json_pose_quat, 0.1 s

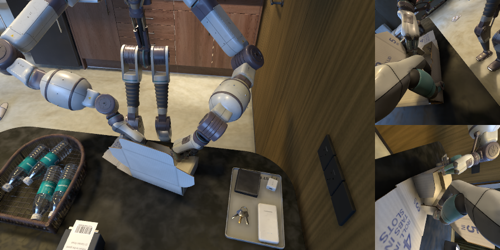R 621 64 61, 64 -7 -76, 11 99 1, 0, tips 22 49 153, 25 66 154, 9 56 78. L 577 288 31, 1 11 -99, 2 99 11, 0, tips 37 -57 148, 24 -74 152, 9 -56 79. Base. Camera 1261 335 910, -72 -5 -70, -7 100 0
{"right": {"position": [0.621, 0.064, 0.061], "rotation": [0.343, 0.053, 0.938, -0.015], "gripper": 0.000, "thumb": [0.022, 0.049, 0.153], "index": [0.025, 0.066, 0.154], "middle": [0.009, 0.056, 0.078]}, "left": {"position": [0.577, 0.288, 0.031], "rotation": [0.005, 0.011, 0.999, 0.053], "gripper": 0.000, "thumb": [0.037, -0.057, 0.148], "index": [0.024, -0.074, 0.152], "middle": [0.009, -0.056, 0.079]}, "base": [0.000, 0.000, 0.000]}

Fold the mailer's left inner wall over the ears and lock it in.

{"right": {"position": [0.623, 0.065, 0.060], "rotation": [0.343, 0.054, 0.938, -0.016], "thumb": [0.028, 0.072, 0.144], "index": [0.029, 0.045, 0.145]}, "left": {"position": [0.574, 0.290, 0.016], "rotation": [-0.002, 0.026, 0.997, 0.068], "thumb": [0.026, -0.075, 0.140], "index": [0.029, -0.050, 0.142]}}
